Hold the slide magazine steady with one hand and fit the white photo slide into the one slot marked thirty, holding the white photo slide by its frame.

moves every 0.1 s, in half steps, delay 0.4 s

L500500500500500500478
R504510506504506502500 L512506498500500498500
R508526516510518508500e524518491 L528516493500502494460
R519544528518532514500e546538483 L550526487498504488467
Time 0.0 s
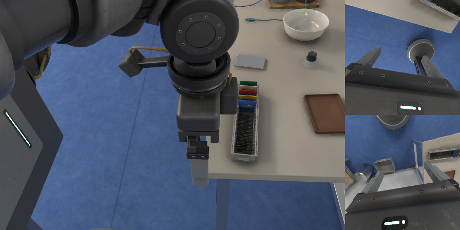C548 R498590322500600500509500600110e454512270 L487609428500600500490500400110e433526456

R525560537522542518500 L568536483498504484460
R531570547528548519500 L580544480498504482500
R533576553530552521500 L588548478498506480466
R535578553533556523500 L590546478496506480500
R535580555535558525500 L586544478496506480479
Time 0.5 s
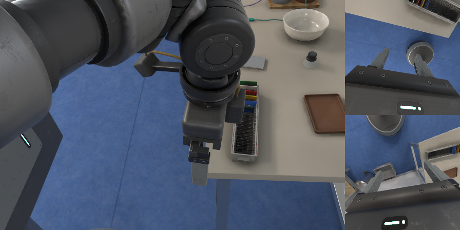C548 R500597327493599511528492596110e463519268 L496613426507600499489500401056e438528456

R537580555535558523500 L578542480498504480500
R537578555535558523500 L566538483498504482500
R537578555533558523500 L554536485498504484500
R539576553533558523500 L542534489498504486500
R539574553532556521500 L530532493498504488500
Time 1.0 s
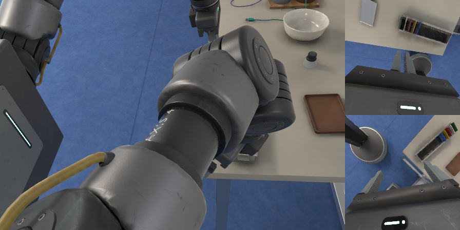C548 R509617340486590542571480567110e481545258 L517625422522598496484500401009e451534453

R539574549532556521500 L520528496498502490500
R535568541530550519500 L512518498498502492500
R529564531526546517500 L504508498
R521556524522540514500 L500500498500500498500
R514550518518532512500
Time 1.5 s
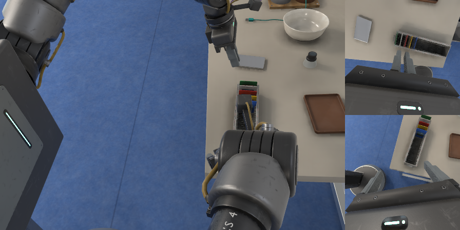C548 R519636354497573568597485520110e489576251 L527633419532595494481500402009e457540453

R510542510516526510500
R508534506512520508500
R504522504508514504500
R502508502
hold
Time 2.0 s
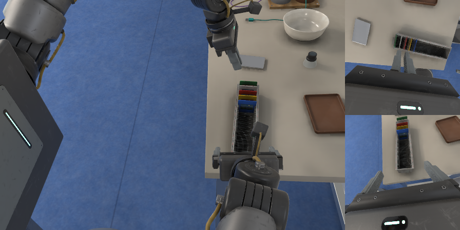C548 R524650359512560579599498487110e488597249 L527634419534594494481500402009e458541454

hold
hold
L500500500
hold
hold
R500506514 L504514502
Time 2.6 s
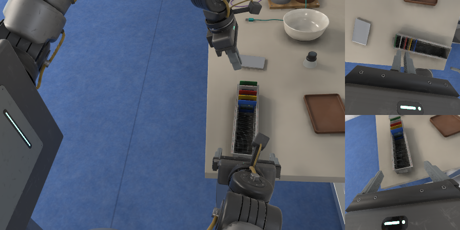C548 R524653360515557580598500481110e488602248 L527634419534594494481500402009e457541454

R503514528 L510528504
R503522538 L514540506
R505524540500502500487 L516542506500502500500
R505522536 L514540504
R505518528500502500471 L510532504
R504514520 L508522502
R502512514 L506516502
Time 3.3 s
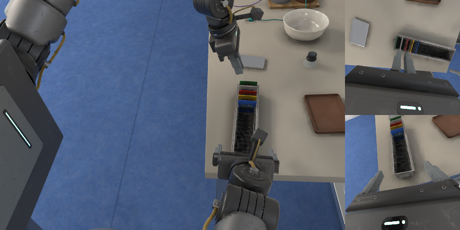C548 R525656366516557580598500481110e488604254 L530641420534594493481500402009e461545453

R500506508 L504510500
R500502504
hold
R500498500500500500492
hold
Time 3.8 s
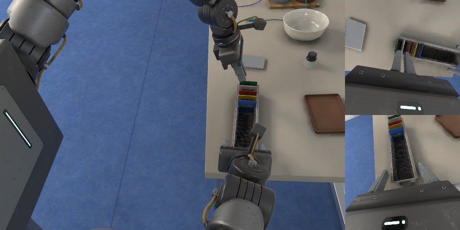C548 R526660371516558580598500480081e487606260 L532647421533594493480500402009e464548453

hold
hold
R500500498500500500477
hold
hold
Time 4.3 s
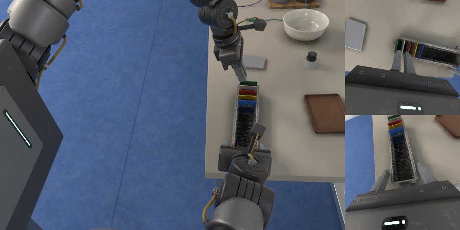C548 R526660371516558580598500480073e487606261 L532647421534594493480500402009e464548453

hold
R500500500
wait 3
L504512498
L508524496
L510532496
L510532496
L508528496
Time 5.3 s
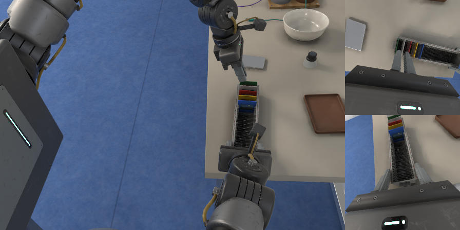C548 R526660371516558580598500480064e487606261 L532647421534594493480500402009e464548452

L508520498
L504510498
hold
hold
hold
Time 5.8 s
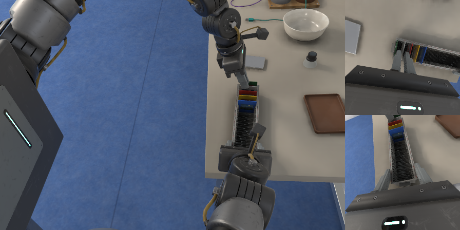C548 R526660371516558580598500480064e487606261 L534655420533594493480500402009e469552451

L500500500500500500497
hold
L500500500500500500497
hold
hold
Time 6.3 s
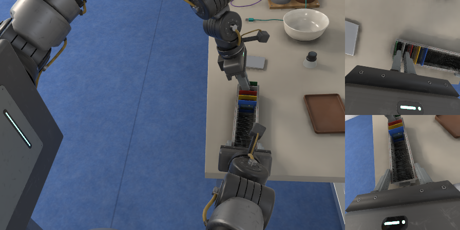C548 R526660371516558580598500480064e487606261 L535655420534594493480500402006e469552450

hold
L500500500500500500497
L500500500500500500504
L500500500500500500490
hold
hold
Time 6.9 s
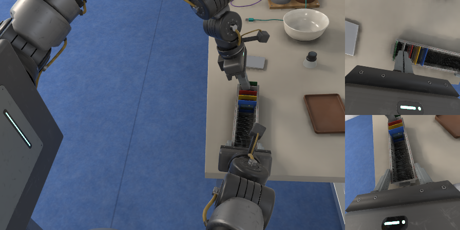C548 R526660371516558580598500480064e487606261 L535655420534594493480500402001e469553450

hold
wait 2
L500484500
L500468500
L500446500
L498436496502502500500
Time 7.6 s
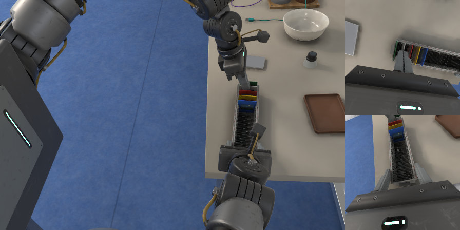C548 R526660371516558580598500480064e487606261 L535655420534594493480500402001e469553450

L496436478
L491448454500500502500
L486470430500500504500
L484490420502500506500
L484502414
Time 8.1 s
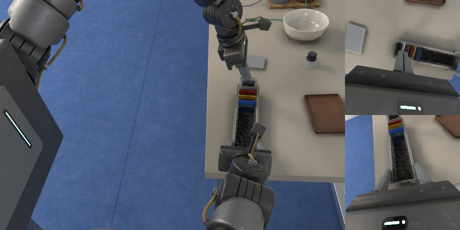C548 R526660371516558580598500480064e487606261 L534644419534594494480501402001e465546450

L484504416500500504500
L482506426500500504500e531502463
L485506436e529512473
L491516456500500502500e526518481
L495524470
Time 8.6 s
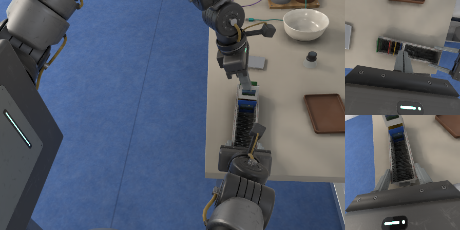C548 R526660371516558580598500480064e487606261 L531640400531595494480501402001e472540439

L498526486
L498520494
L498512498
hold
L500500500
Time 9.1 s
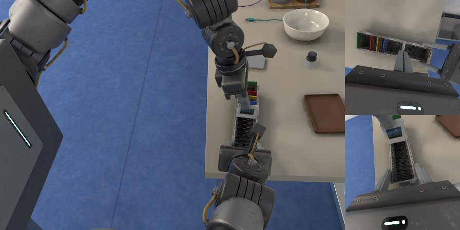C548 R526660371516558580598500480064e487606261 L529644389529596495480501402001e478543434

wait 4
L500502500
L502504500
L502508500
L502508500
L500508500498500500500
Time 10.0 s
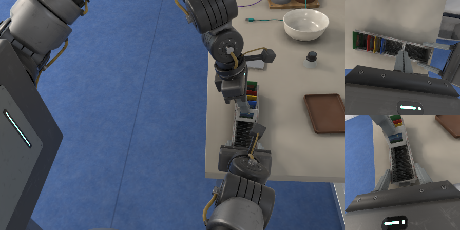C548 R526660371516558580598500480064e487606261 L529646389529595495480501402001e479544434

L500506500498500498500
L498504502498500494500
L496506500498500492500
L498508500
L498510500500500496500
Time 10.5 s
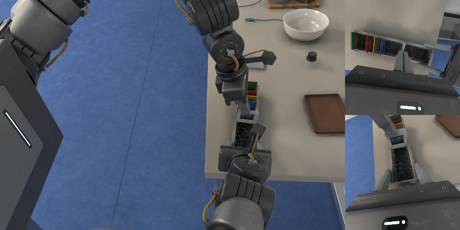C548 R526660371516558580598500480064e487606261 L529648389529595494480500402001e479545434

L500510500
L498510500
L500510500
L500512500
L500512500
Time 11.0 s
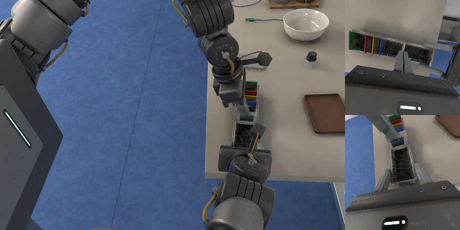C548 R526660371516558580598500480064e487606261 L529649389534594493480500402001e479547436

L500510500
L500510500
L500510500
L500512500
L500510500
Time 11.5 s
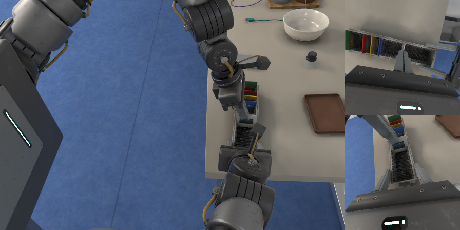C548 R526660371516558580598500480064e487606261 L529652389534594493480500402001e480549435

L500508500
hold
hold
hold
L498500500500500500510
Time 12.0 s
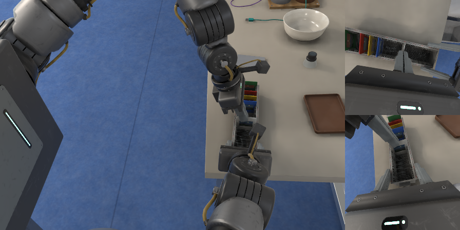C548 R526660371516558580598500480064e487606261 L529655389534594493480500402001e481550435

hold
hold
hold
L496488500
L490466502
L480442504
